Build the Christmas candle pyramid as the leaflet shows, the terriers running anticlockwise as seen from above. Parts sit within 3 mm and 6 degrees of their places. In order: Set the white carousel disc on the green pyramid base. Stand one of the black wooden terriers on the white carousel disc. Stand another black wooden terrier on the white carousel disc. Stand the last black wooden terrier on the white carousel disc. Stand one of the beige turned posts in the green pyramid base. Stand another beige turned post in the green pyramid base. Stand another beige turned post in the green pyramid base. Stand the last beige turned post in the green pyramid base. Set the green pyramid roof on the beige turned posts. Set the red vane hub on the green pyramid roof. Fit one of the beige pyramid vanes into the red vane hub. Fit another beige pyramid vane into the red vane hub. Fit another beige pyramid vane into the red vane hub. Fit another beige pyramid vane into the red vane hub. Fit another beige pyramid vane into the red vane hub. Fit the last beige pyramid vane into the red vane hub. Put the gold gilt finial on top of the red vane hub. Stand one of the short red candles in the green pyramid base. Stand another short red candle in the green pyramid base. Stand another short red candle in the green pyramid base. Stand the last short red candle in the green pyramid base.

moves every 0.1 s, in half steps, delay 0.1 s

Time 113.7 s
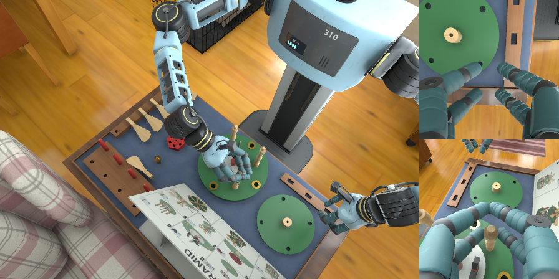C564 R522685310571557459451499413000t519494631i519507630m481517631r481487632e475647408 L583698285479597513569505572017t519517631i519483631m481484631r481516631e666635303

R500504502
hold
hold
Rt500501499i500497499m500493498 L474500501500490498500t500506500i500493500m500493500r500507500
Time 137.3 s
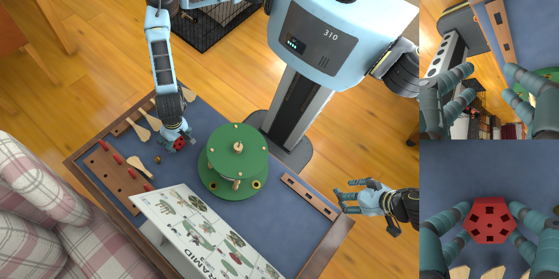C564 R474719351500600500430500428039t519473631i519529631m481529631r481472631e469637423 L594689296481590540409500458033t519524631i519475631m481475631r481524631e672636310

Rt500525490i500462483r500537483
hold
R500494502
R504474500t499523491
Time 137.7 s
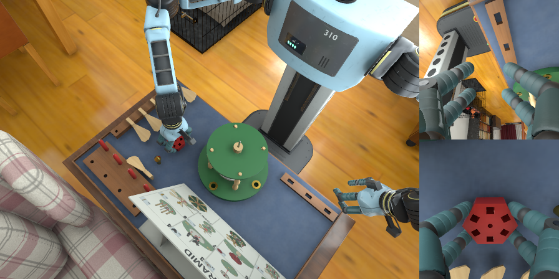C564 R474719351500600500430500428037t519475630i519528631m481529631r481474631e469637423 L594689296481590540409500458033t519524631i519475631m481475631r481524631e672636310

R508448498
R520420494
R534400487
R544390481
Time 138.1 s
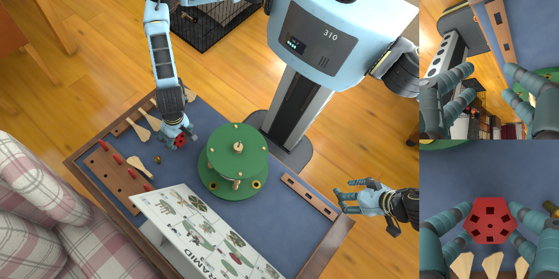C564 R476709350500600500430500428037t519475630i519528631m481529631r481474631e468634424 L594689296482590540409500458033t519524631i519475631m481475631r481524631e672636310

R548388477
R550390477
R552390477e513448472
R550390479
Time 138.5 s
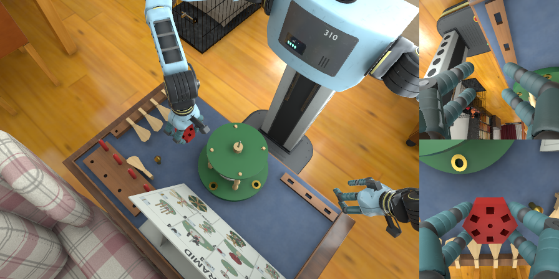C564 R484690346500600500430500428037t519475630i519528631m481529631r481474631e469626422 L594689296482590540409500458033t519524631i519475631m481475631r481524631e672636310

R552390477
R558396475
R565402471
R577420464
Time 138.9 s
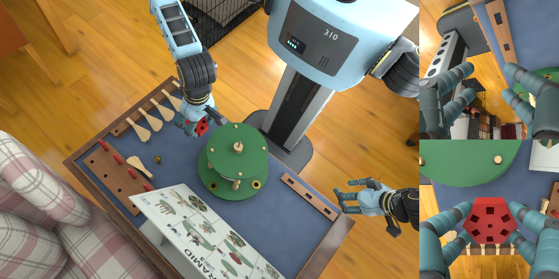C564 R494671342500600500430500428037t519475630i519528631m481529631r481474631e472617416 L594689296482590540409500458033t519524631i519475631m481475631r481524631e672636310

R589438460500500500500
R601464454
R603484452
R589510460e545492435
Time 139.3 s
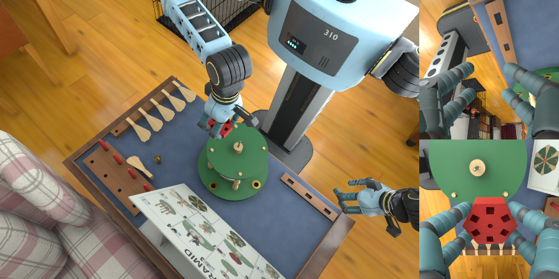C564 R510661334499600500430500428037t519475630i519528631m481529631r481474631e479611406 L594689296482590539409500458033t519524631i519475631m481475631r481524631e672636310

R567524471
R538528485
R516522496
R504512502
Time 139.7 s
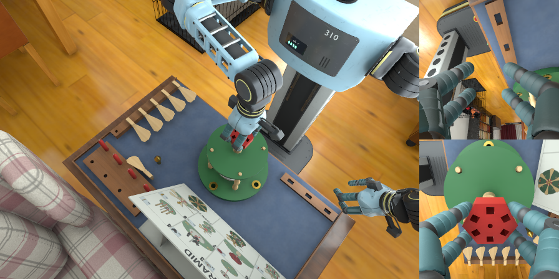C564 R521664328499600501430500428037t519475630i519528631m481529631r481474631e485611396 L594689296481590540409500458033t519524631i519475631m481475631r481524631e672636310

hold
hold
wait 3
R496500504
hold
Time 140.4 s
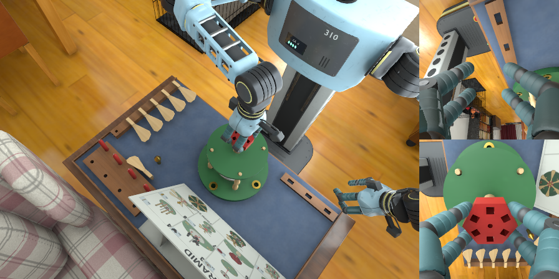C564 R521665328500600500430500428037t519475630i519528631m481529631r481474631e485612396 L594689296481590540409500458033t519524631i519475631m481475631r481524631e672636310

hold
hold
R500502504t499523492i501462482m501461482r501536483
R500504504
R500508504
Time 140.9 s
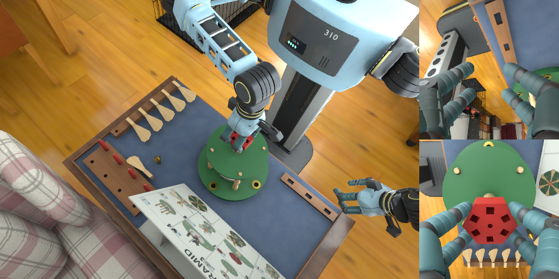C564 R521666329500600500430500428037t519475630i519528631m481529631r481474630e485612396 L594689296481590540409500458033t519524631i519475631m481475631r481524631e672636310

R500508504
R500510504
R500512504
R500518504
